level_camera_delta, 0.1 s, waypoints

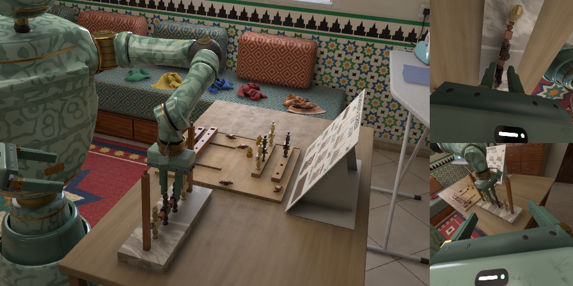R -304 488 777, 86 33 38, 40 0 -91, 110. L -78 641 952, 0 100 0, -94 0 33, 27. Base. Camera 752, 3 46 89, 100 -6 0

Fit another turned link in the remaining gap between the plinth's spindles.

R500500499500499500500 L510426500500500500500 B500500500
